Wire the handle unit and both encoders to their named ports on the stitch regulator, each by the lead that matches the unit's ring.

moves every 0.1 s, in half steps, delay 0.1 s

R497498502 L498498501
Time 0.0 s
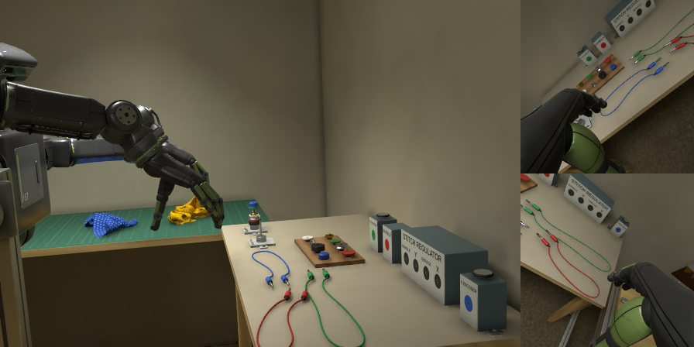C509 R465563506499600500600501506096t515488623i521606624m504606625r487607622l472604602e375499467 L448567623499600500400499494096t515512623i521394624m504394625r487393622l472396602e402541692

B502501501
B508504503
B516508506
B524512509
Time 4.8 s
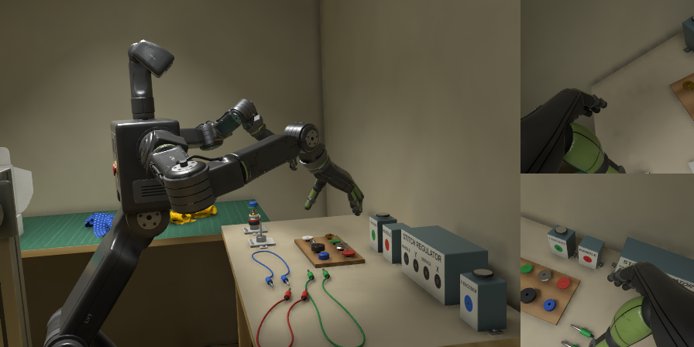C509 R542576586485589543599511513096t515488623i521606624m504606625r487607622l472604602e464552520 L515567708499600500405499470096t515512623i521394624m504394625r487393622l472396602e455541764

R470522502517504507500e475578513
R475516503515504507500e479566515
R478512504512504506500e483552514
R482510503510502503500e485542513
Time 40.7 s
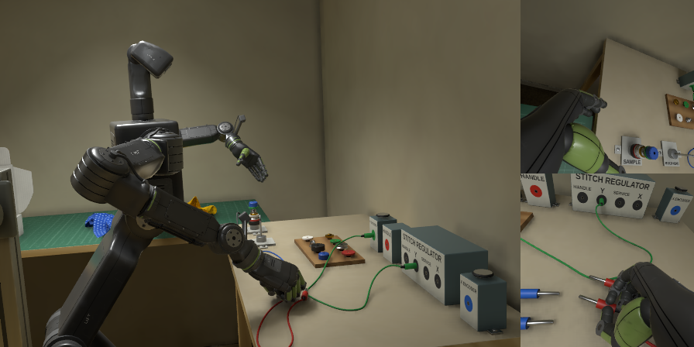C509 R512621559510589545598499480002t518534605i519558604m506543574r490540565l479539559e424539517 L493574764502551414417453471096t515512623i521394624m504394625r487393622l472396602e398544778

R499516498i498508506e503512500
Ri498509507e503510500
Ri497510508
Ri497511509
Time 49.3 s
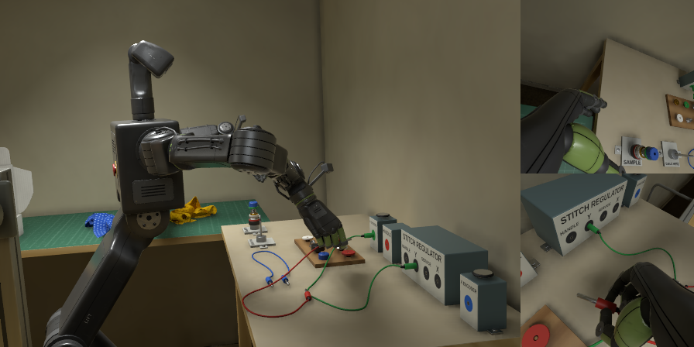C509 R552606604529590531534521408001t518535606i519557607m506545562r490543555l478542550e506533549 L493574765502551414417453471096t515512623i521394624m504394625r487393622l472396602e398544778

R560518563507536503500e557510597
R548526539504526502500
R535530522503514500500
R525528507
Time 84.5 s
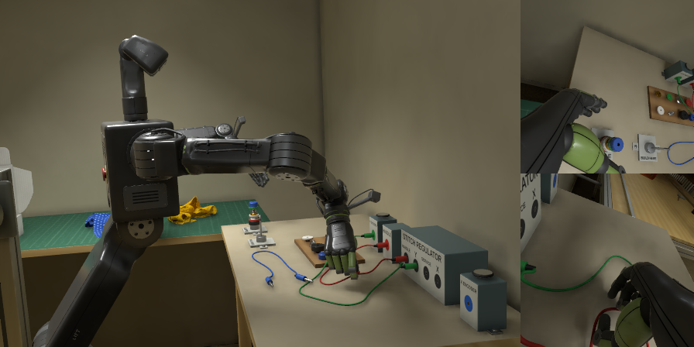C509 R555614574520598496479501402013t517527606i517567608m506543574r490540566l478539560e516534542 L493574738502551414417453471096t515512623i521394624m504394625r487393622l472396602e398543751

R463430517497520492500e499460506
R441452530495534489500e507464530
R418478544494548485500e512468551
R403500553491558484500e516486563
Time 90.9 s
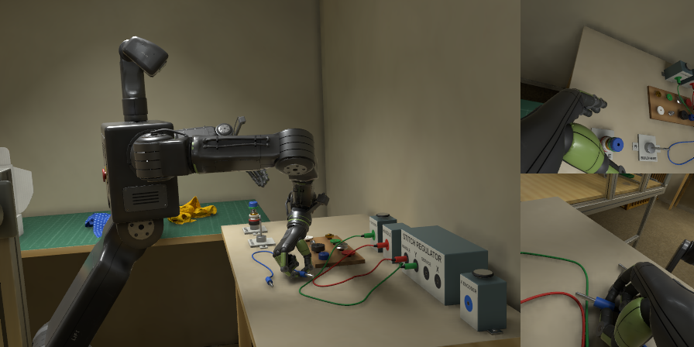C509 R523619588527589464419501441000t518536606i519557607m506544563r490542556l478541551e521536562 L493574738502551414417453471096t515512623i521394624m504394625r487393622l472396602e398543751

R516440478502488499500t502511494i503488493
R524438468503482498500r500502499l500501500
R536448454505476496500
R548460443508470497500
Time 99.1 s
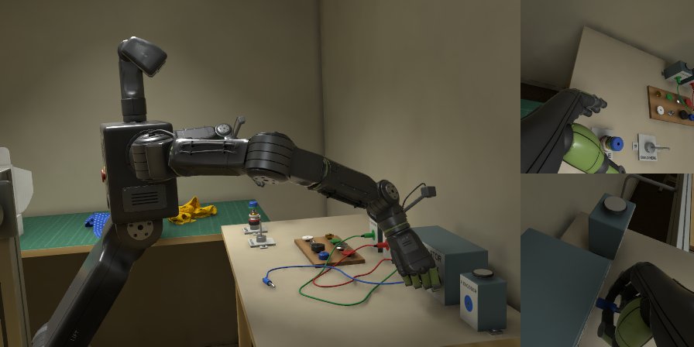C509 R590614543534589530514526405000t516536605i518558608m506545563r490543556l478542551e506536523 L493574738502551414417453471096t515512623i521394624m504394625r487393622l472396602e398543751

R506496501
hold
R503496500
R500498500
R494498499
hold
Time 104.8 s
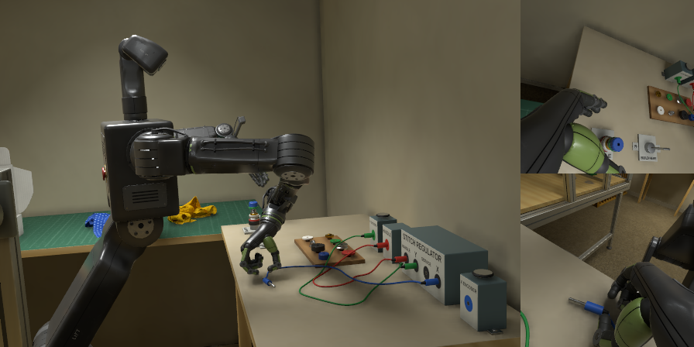C509 R500618587518589458408500461012t517528606i517567608m506544574r490540566l479539559e520540556 L493574738502551414417453471096t515512623i521394624m504394625r487393622l472396602e398542751

R503502490
R505502489
R505504489
R503504490
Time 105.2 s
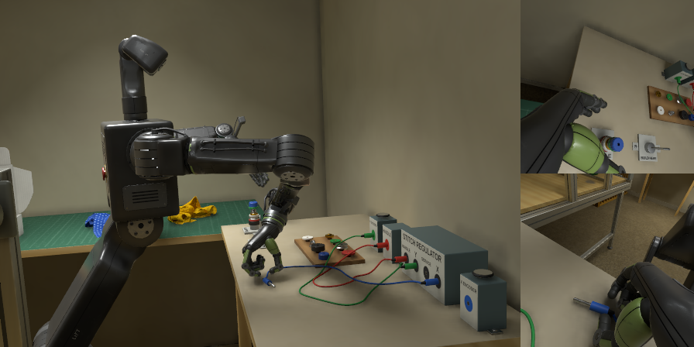C509 R501619585518589458408500461012t517528606i517567608m506544574r490540566l479539559e520540555 L493574738502551414417453471096t515512623i521394624m504394625r487393622l472396602e398542751

R500506493
R499508496
R499508498
R499510498
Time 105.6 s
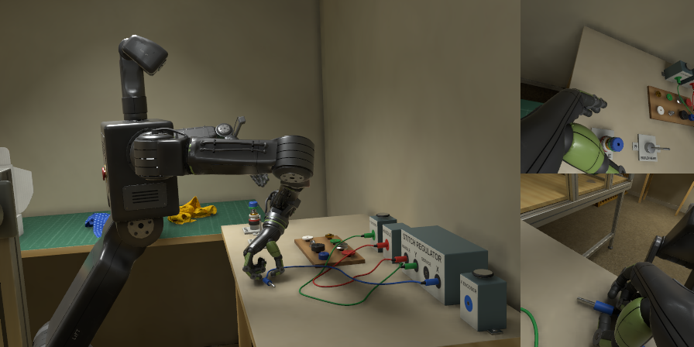C509 R501620584518589458408500461012t517528606i517567608m506544574r490540566l479539559e519541554 L493574738502551414417453471096t515512623i521394624m504394625r487393622l472396602e398542751

R499510498
R499510498
R499508498
R498508497
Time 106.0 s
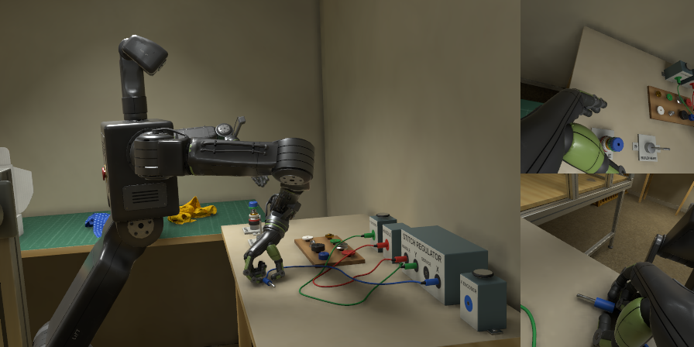C509 R501623584518589458408500461012t517528606i517567608m506544574r490540566l479539559e519543555 L493574738502551414417453471096t515512623i521394624m504394625r487393622l472396602e398542751

R498510497
R499498498
Rm500500501
hold
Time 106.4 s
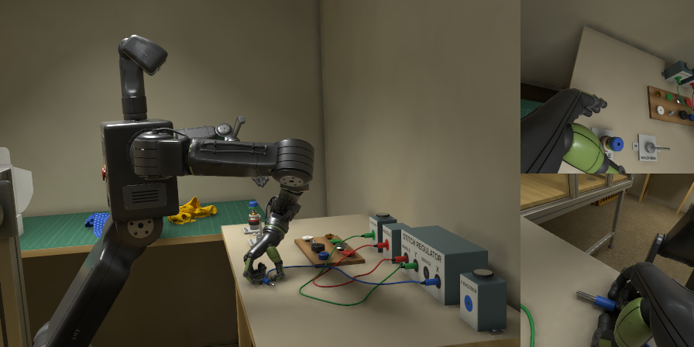C509 R501623585518589458408500461012t517528606i517566607m506544574r490540566l479539559e519543555 L493574738502551414417453471096t515512623i521394624m504394625r487393622l472396602e398542751

hold
hold
hold
R499500496
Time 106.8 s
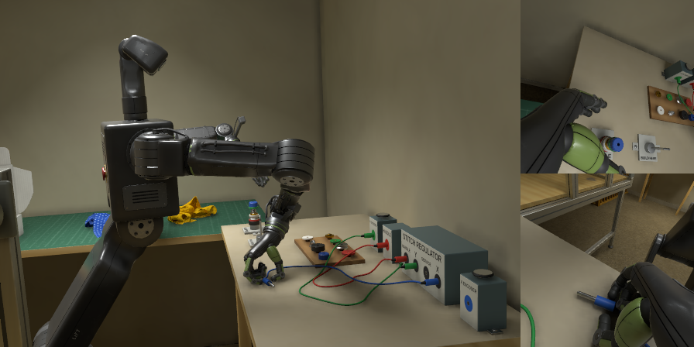C509 R501623585518589458408500461012t517528606i517566607m506544574r490540566l479539559e519543555 L493574738502551414417453471096t515512623i521394624m504394625r487393622l472396602e398542751

R499502496
hold
R499502498
hold
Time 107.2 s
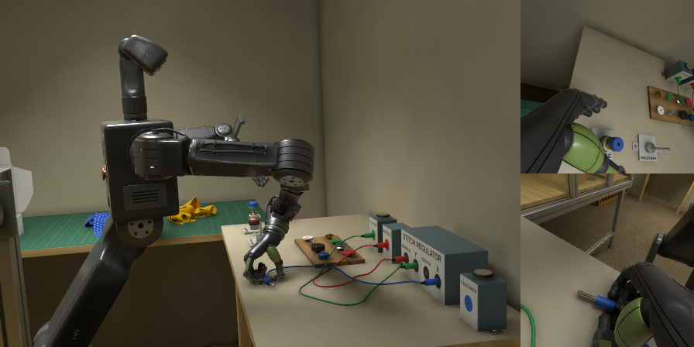C509 R501623584518589458408500461012t517528606i517566607m506543574r490540566l479539559e519543555 L493574738502551414417453471096t515512623i521394624m504394625r487393622l472396602e398542751

hold
Rt500505501i500496501
Rt500505500
Ri501495500
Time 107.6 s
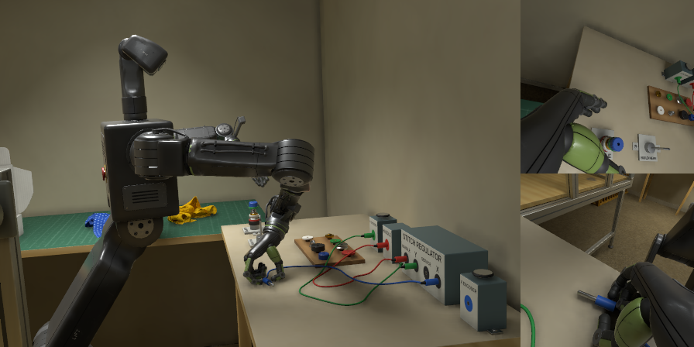C509 R501623584518589458408500461010t518530606i517565608m506544574r490540566l479539559e519543555 L493574738502551414417453471096t515512623i521394624m504394625r487393622l472396602e398542751

Ri501495500
Rt500501500i501495500
Rt500499500i500498500
Rt501506497i501492496m500500499r500500499l500500499
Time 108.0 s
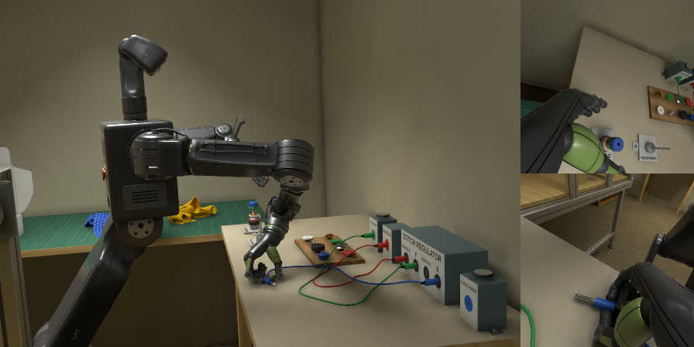C509 R501623584518589458408500461004t518533606i519560608m506543574r490540566l479539559e519543555 L493574738502551414417453471096t515512623i521394624m504394625r487393622l472396602e398542751

Rt502517490i503483489m500500497r500500497l500500497
Rt503522486i505480485l501500497
Rt502517490i503484490m500500497r500500497l501501497
Rt501515493i503485493m500500497r500500497l501501498
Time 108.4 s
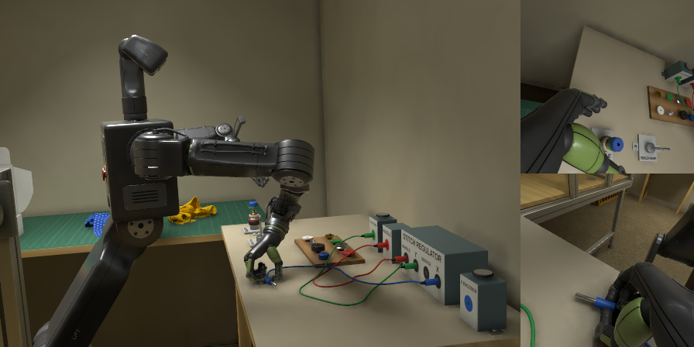C509 R501624584518589458408500461000t518535605i519557606m506544572r490540563l479539556e519543555 L493574738502551414417453471096t515512623i521394624m504394625r487393622l472396602e398542751

Rt500511495i502488495m500500497r500500497l501501498
Rt501513494i503487494m500500497r500500497l500500498
Rt501516491i503485491m500500497r500500497l500500498
Rt502519488i504482488m500500497l500500498
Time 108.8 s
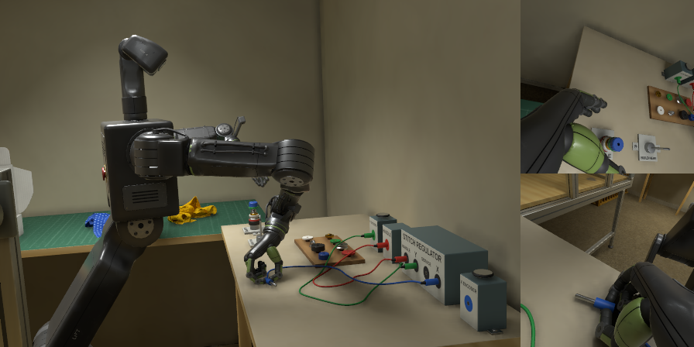C509 R501623584518589458408500461001t518535606i518557607m507544568r491540560l479540554e519543555 L493574738502551414417453471096t515512623i521394624m504394625r487393622l472396602e398542751

Rt503523485i505479485m500500497r500501498l500501498
R499498496t503525483i505477483m500500497
R499492496t504526482i506476482m500501498r499501499
R499484496t503525483i505477483m500501498r499501499l500501499
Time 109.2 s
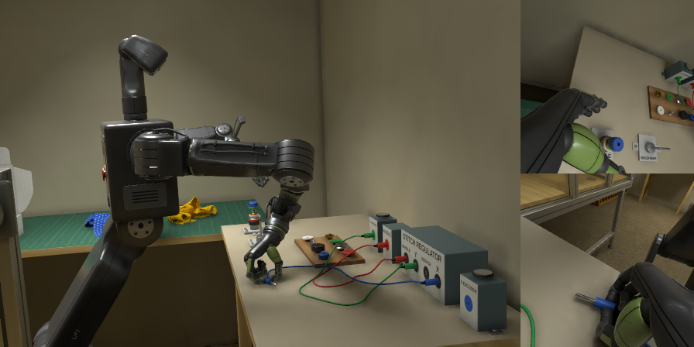C509 R501623584518589458408500461000t518535605i519557607m507544564r491541557l479541552e519543555 L493574738502551414417453471096t515512623i521394624m504394625r487393622l472396602e398542751

R502472496t503521486i505480486m500501498
R504456492500498500500t502517490i504483490m500501498r500501498l500501498
R512444482502492499500t501513493i502487493m500501498r500501498
R522438472503488498500t501511494i502488494m500501499l500500499
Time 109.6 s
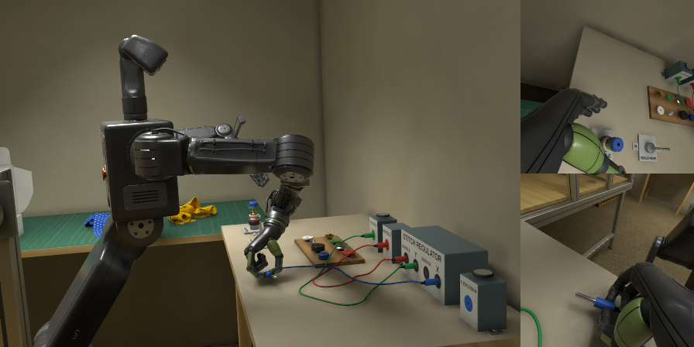C509 R502616583518589459409500459001t518535606i519557607m507545562r490542555l478542550e519537551 L493574738502551414417453471096t515512623i521394624m504394625r487393622l472396602e398542751

R532442459502482496500i501488493m500500501r500502500
R545454446502476496500
R555468433502472496500t504514491i494490493l500500501
R562482426504468495500
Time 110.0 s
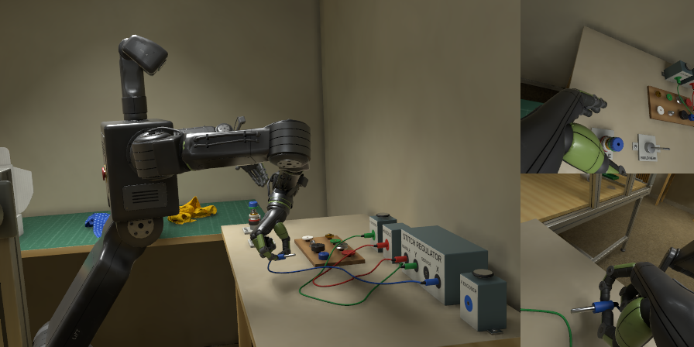C509 R510606576525590464415503448000t515535606i527555607m507546562r490543555l478542550e516531543 L493574738502551414417453471096t515512623i521394624m504394625r487393622l472396602e398542751

R568494419505464494500t506517489i495487491e465482431
R572500416505462494500t507519487i497484489e461486432
R574502415506462495500t507522485i499481486
R576502413506460495500t506524483i503478484
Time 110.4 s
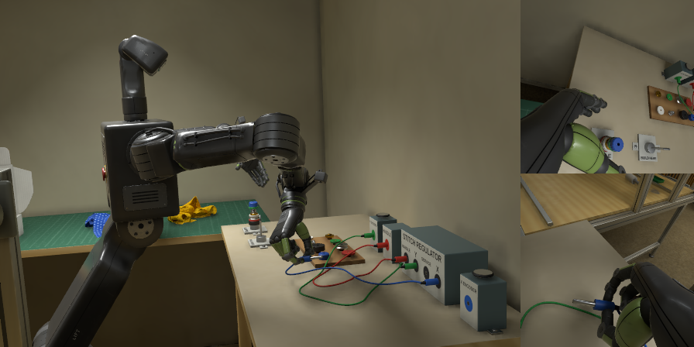C509 R527604557538590478434509426001t518535606i519557607m507545562r490544555l478542550e506527523 L493574738502551414417453471096t515512623i521394624m504394625r487393622l472396602e398542751

R575504412506460495500t504526481i505477482
R576504413506460495500e438520431
R576502413508460497500e437536437
R576502411508462497500
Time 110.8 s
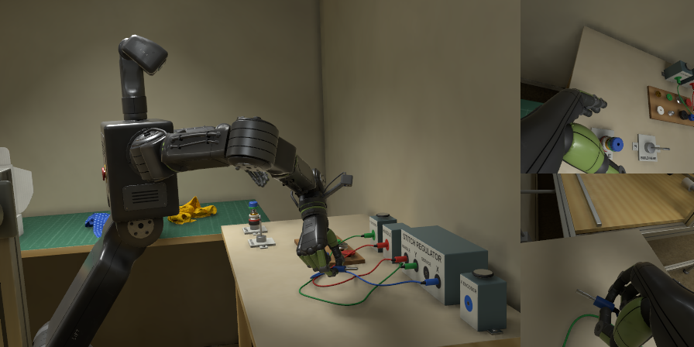C509 R545605540544590495459516410001t520536605i519557607m507545562r490544555l478542550e492531508 L493574738502551414417453471096t515512623i521394624m504394625r487393622l472396602e398542751

R578502410508462497500
R579504414508460497500e456520470
R577502415506460498500
R575504419506462498500
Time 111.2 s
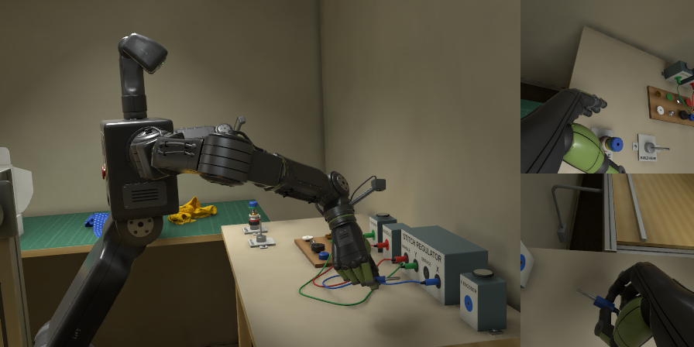C509 R562606521543589514486521403001t520536605i519557607m507545562r490544555l478542550e483535501 L493575738502551414417453471096t515512623i521394624m504394625r487393622l472396602e398543751

R573508430506468498500
R566518448504476499500
R557526469503484498500
R545530487502492499500
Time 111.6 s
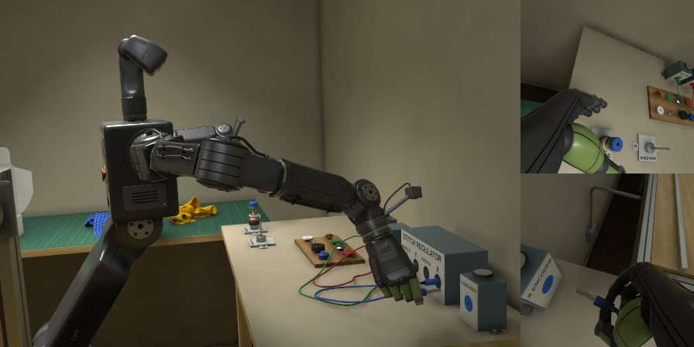C509 R577609508538589526507526404001t520536605i519557607m507545562r490544555l478542550e487535503 L493574738502551414417453470096t515512623i521394624m504394625r487393622l472396602e398543751

R530526498
R518518502
R510510500t502524482
Rt502521486i505480486m500500499
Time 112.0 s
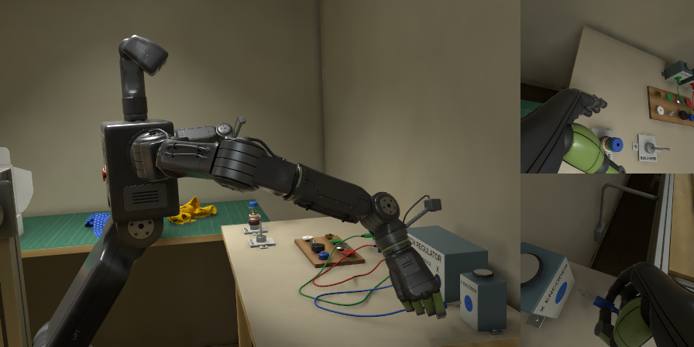C509 R583615508537589528509526404001t520536605i519557607m507545562r490544555l478542550e492537507 L493574738502551414417453471096t515512623i521394624m504394625r487393622l472396602e398543751

Rt501517489i503484489m500501498r499501498l500500499
R498498501t501513493i503487493
Rt500511494i502489494m500499500r500500499
Ri502488493m500499501r500500501l501500501
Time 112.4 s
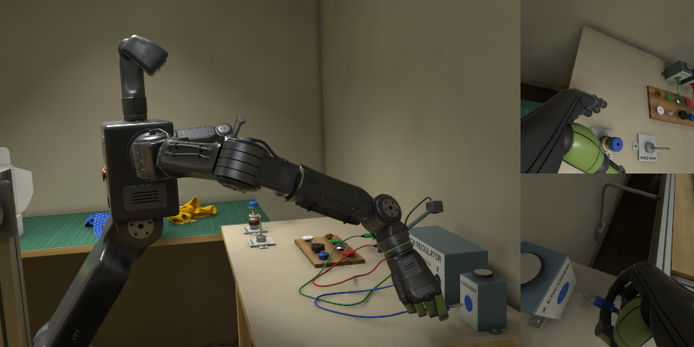C509 R583615508538588528509526404002t519535606i518557608m507546560r489544554l477542549e493537507 L493574738502551414417453471096t515512623i521394624m504394625r487393622l472396602e398543751

hold
hold
R498496501
Rt504513492m500500501
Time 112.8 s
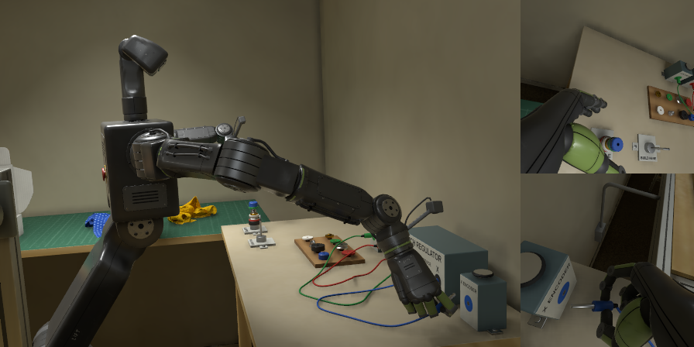C509 R583615508538588527509526404000t516535606i527555607m507545561r490544555l478542550e493537507 L493574738502551414417453471096t515512623i521394624m504394625r487393622l472396602e398543751

hold
hold
hold
R497498500t506513493i494489493r500499500
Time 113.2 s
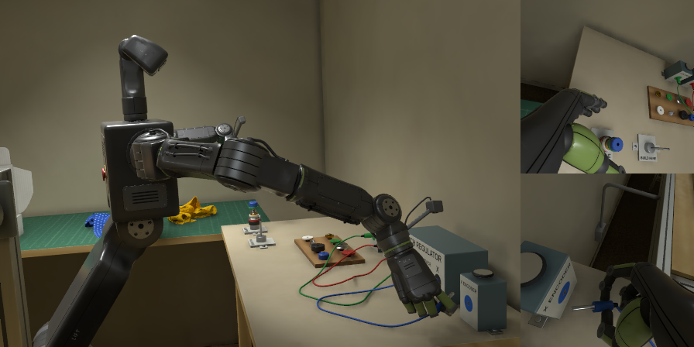C509 R583615508538588527509526404000t516535606i527555607m507545562r490544555l478542550e493537507 L493574738502551414417453471096t515512623i521394624m504394625r487393622l472396602e398543751

Rt506509494i494491494
Rt505507496i494493496
Rt502506497i497495497
Rt500504498i499496498
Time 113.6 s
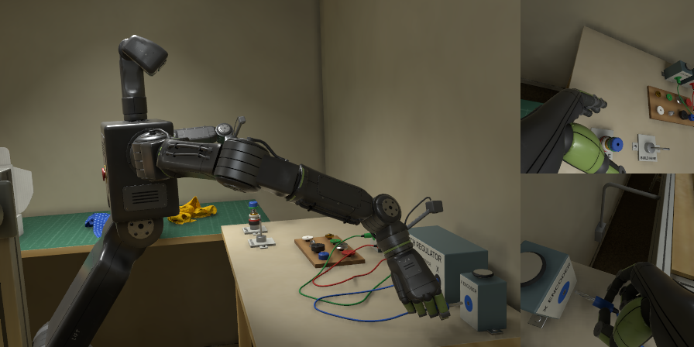C509 R583615508538588527509526404002t521534606i518557608m507545562r490543555l478542550e493537507 L493574738502551414417453471096t515512623i521394624m504394625r487393622l472396602e398543751

Rt499503498i501497499
Ri500498499m500500501
Rt499502499r500500501l501499501
Rt499503499i500497498m500499502r500499502l501499502
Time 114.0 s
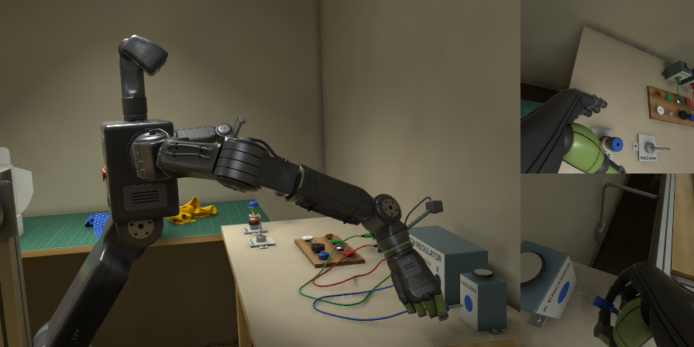C509 R583615508538588527509526404003t520534606i518559608m507545563r490543556l478542551e493537507 L493574738502551414417453471096t515512623i521394624m504394625r487393622l472396602e398543751

Rt499506497i501493496m500499502
Rt500510494i502490494r500500501
Rt501510495m500500499r500501499
Rt501511495i502490495l500500499
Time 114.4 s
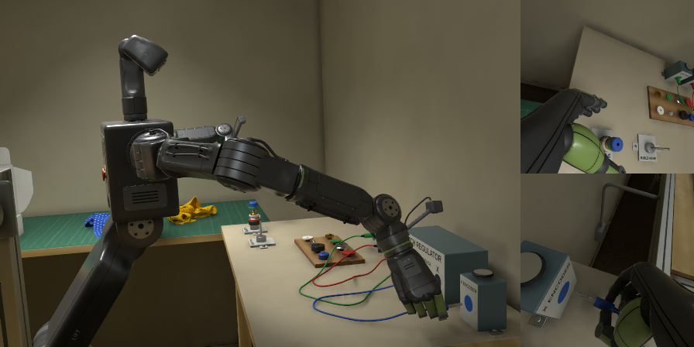C509 R583615508538588527509526404001t518534605i519557607m507544564r490543557l478541552e493537507 L493574738502551414417453471096t515512623i521394624m504394625r487393622l472396602e398543751

hold
hold
R500498500500498500500m500501499r500500499
R504496502501496504500
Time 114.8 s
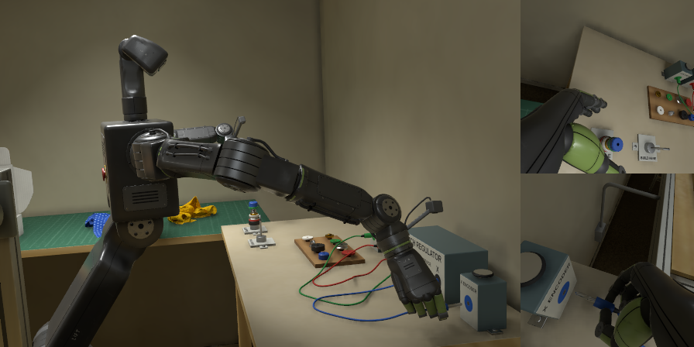C509 R583615508537588528510526404001t518535606i519557607m507545563r490543556l478541551e493537507 L493574738502551414417453471096t515512623i521394624m504394625r487393622l472396602e398543751

R507494503499496508500
R507494503498494511500
R507494503500494510500
R507494503499494508500
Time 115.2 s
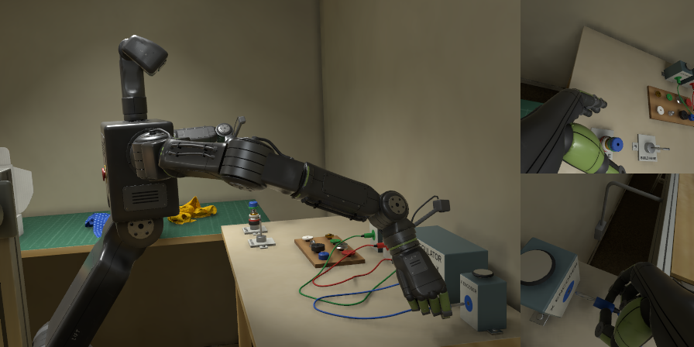C509 R585614509530591529512526404002t518535606i519557607m507545562r490543556l478541551e496537510 L493574738502551414417453471096t515512623i521394624m504394625r487393622l472396602e398543751

R506496501497496507500
R506496501
R506496501
R506498501
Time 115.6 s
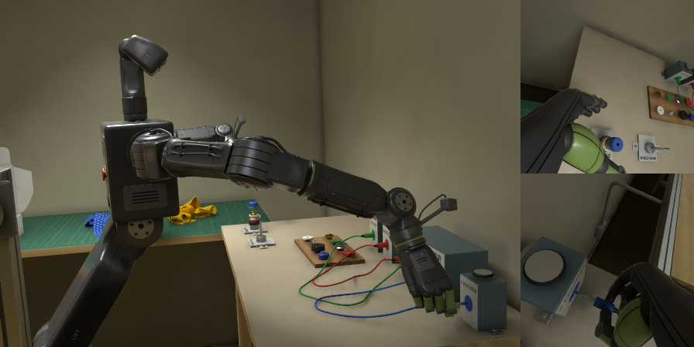C509 R587614509526592528512526404002t518535606i519557607m507545562r490543556l478541551e498537513 L493574738502551414417453471096t515512623i521394624m504394625r487393622l472396602e398543751

R508498501
R508498501
R506498501
hold
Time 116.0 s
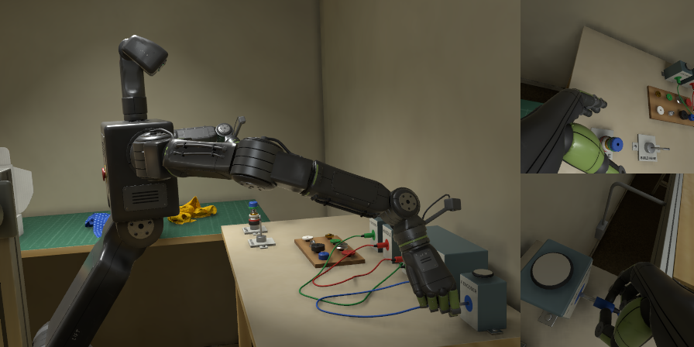C509 R588614509526592528512526404002t519535606i519557607m507545562r490543556l478541551e500537515 L493574738502551414417453471096t515512623i521394624m504394625r487393622l472396602e398543751

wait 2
Rt501512494i502488494
R500496500t501513493i502487493
R503496500t501514493i503487493
R507496503
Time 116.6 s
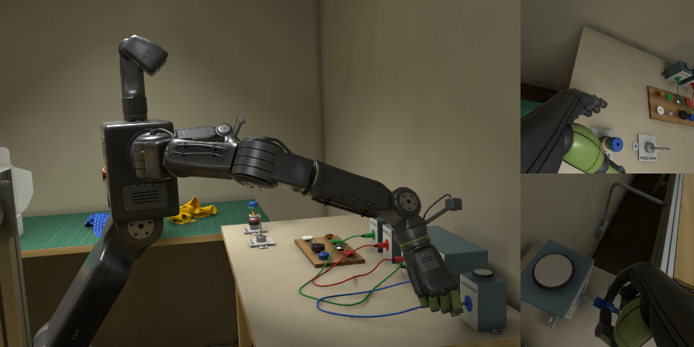C509 R589614509526592528512526404002t519535606i521557608m507545562r490543556l478541551e500537515 L493574738502551414417453471096t515512623i521394624m504394625r487393622l472396602e398543751

R511496505t501516491i501484489
R510496503t502513493i503487492
R511496505t502516491i503484490
R511496505t502519489i504482488
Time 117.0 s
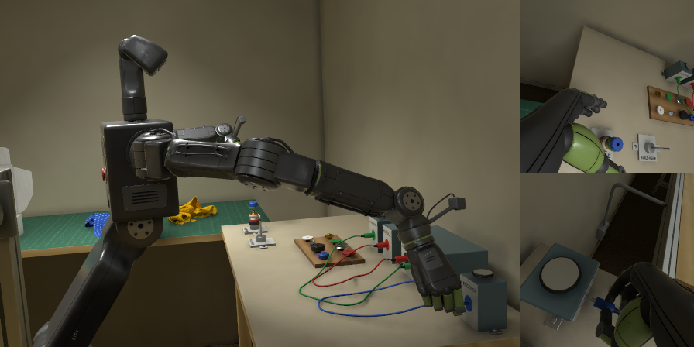C509 R591614510526592528512526404001t518535606i518557608m507545562r490543556l478541551e502538517 L493574738502551414417453471096t515512623i521394624m504394625r487393622l472396602e398543751

R512496503t503522486i505479485
R514496505t503524484i505477483
R514496505t504526481i506475480
R516496506502498499500t505527480i507474479
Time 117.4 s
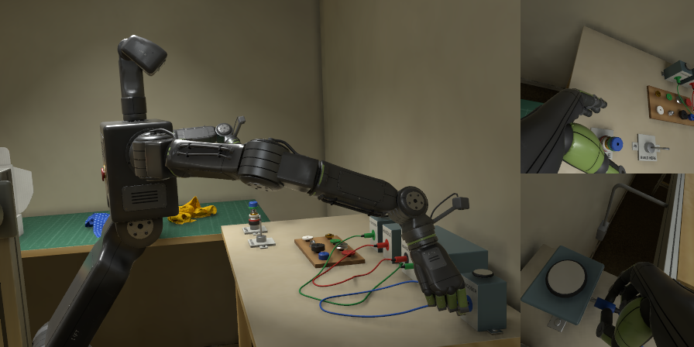C509 R593614510526592528512526404001t517536606i518557608m507545562r490543556l478541551e504539519 L493574738502551414417453471096t515512623i521394624m504394625r487393622l472396602e399543751

R518496504
R516496506
R516496506
R515496504
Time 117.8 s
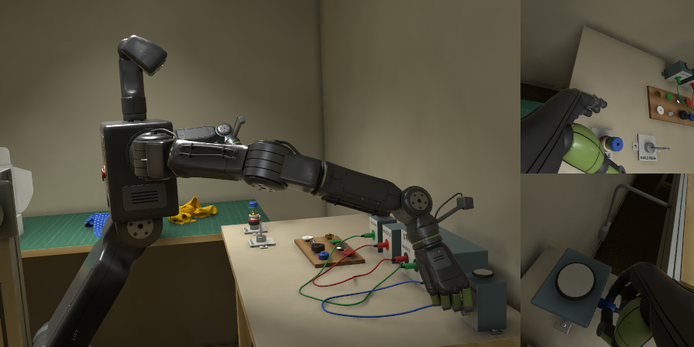C509 R594614510526592528512526404000t517536605i518558608m507545562r490543556l478541551e506540522 L493574738502551414417453471096t515512623i521394624m504394625r487393622l472396602e398543751

R511496502
R506496501
hold
hold
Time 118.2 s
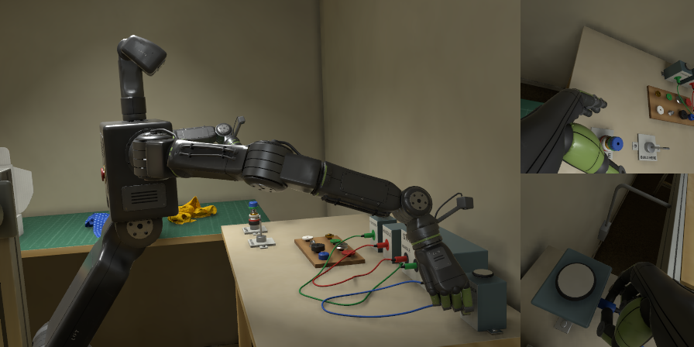C509 R594614510526592528512526404000t517536606i518558608m507545562r490543556l478541551e505540521 L493574738502551414417453471096t515512623i521394624m504394625r487393622l472396602e398543751

hold
R498496501
R493496500
R493496500
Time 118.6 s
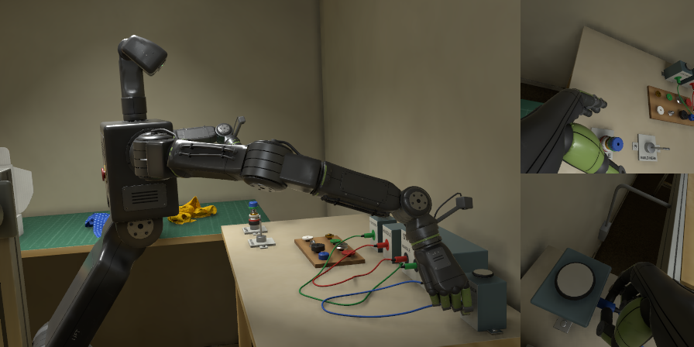C509 R594614510526592529513526404000t518536606i518558608m507545562r490543556l478541551e505539521 L493574738502551414417453471096t515512623i521394624m504394625r487393622l472396602e398543751

Rt503525482i506475481
R494496502t503522484i506477483l500501499
Rt503523484
Rt502519488i504480487
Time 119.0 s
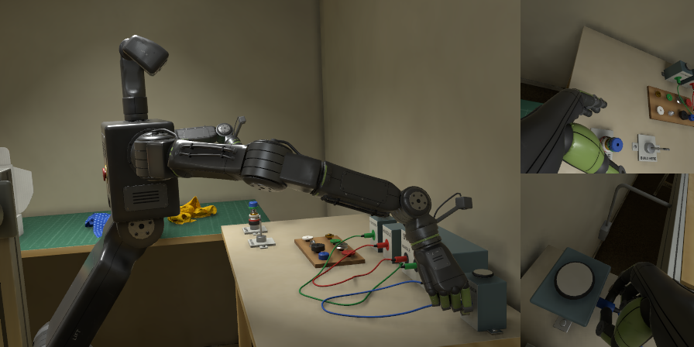C509 R594614510526592529513526404000t518536606i518558608m507545562r490543556l478542550e504539520 L493574738502551414417453470096t515512623i521394624m504394625r487393622l472396602e398543751

R497496500t500507496i501492496l500499501
R497498500t500499500i500501500
R497498500t500497500i500503500
Rt500495500i500504499
Rt498484501i498516499m500499505r500498504l501498502
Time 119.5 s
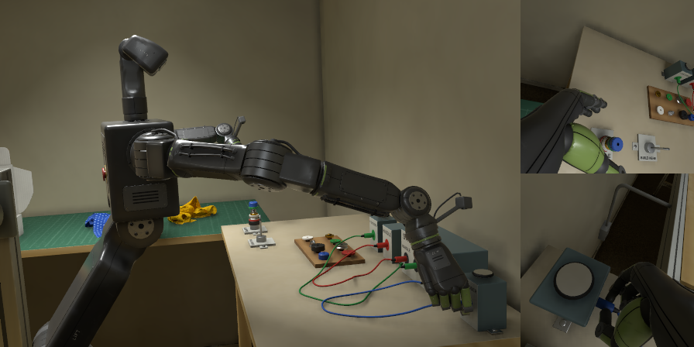C509 R594614510526592529513526404005t518533606i518560608m507545562r490543556l478541551e504539520 L493574738502551414417453471096t515512623i521394624m504394625r487393622l472396602e398542751

R497496500t497483501i498520499m500498507r500499504l502497503
R493486497i498514500m500498507r500498507l501499505
R488472497t499495500i499504500m500500506
R475452496t500499500m500500505r500500504l500500502
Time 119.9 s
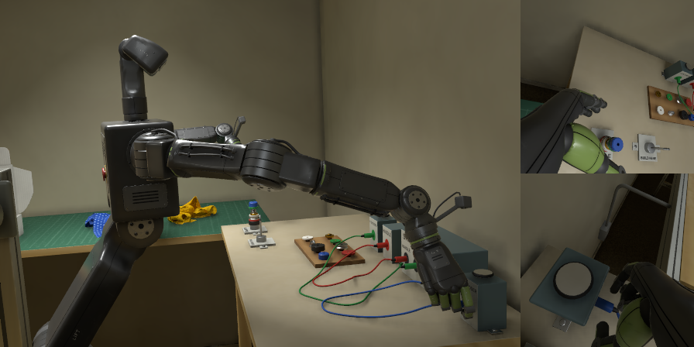C509 R593612510526592529513526404030t515516607i516579608m507543570r490541562l479539555e503537518 L493574738502551414417453471096t515512623i521394624m504394625r487393622l472396602e398543751

R465432496503500500500r500500502l500500502e462462461
R455414493508500501500r500500502
R449406495512500503500l500500502
R450414492514500502500r500500501
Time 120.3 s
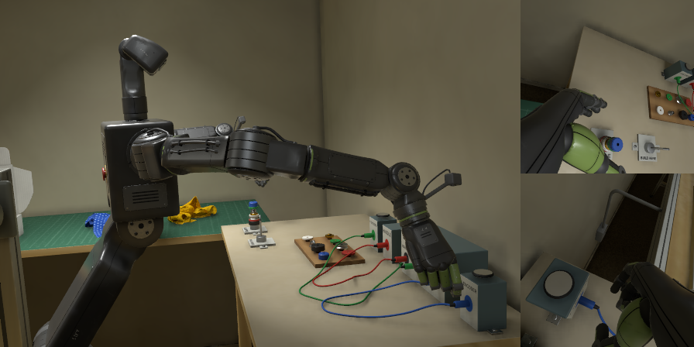C509 R585596509526591532512530405030t516516607i516578608m507543574r490540565l478539558e492530508 L493574738502551414417453471096t515512623i521394624m504394625r487393622l472396602e398542751

R455428493514500502500l501500501
R467450495511500502500
R480468497508500501500
R490484500
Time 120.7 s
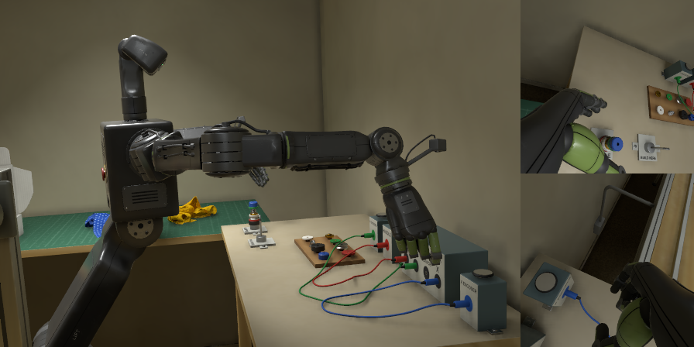C509 R577583508525588540512538408030t516516607i516578608m507543574r490541566l479539559e485530502 L493574738502551414417453471096t515512623i521394624m504394625r487393622l472396602e398543751

hold
hold
hold
hold
